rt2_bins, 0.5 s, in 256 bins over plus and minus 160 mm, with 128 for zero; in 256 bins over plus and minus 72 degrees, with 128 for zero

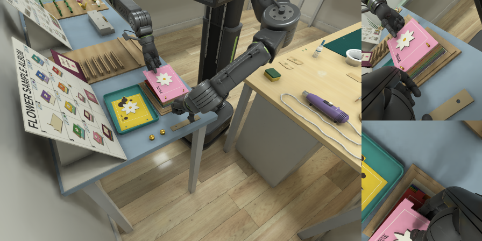R 458 107 875, 26 90 -35, -15 -32 -94, 7, tips 13 30 104, 20 48 105, 5 50 105, -8 36 47, -18 35 43. L 510 335 838, 0 -1 -100, 15 99 -1, 18, tips 14 -18 91, 14 -60 91, 6 -36 62, -8 -34 55, -18 -32 50. Base. Camera 845 656 1368, -45 -46 -77, -72 69 1

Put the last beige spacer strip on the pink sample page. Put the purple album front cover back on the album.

0 152 107 123 112 129 124 201 128 128 129 128 128 128 128 128 129 128 126 135 128 126 132 128 128 128 128 128 128 198 128 128 128 128 128 128 128 128 128 128 128 128 128 128 128 128 128 128
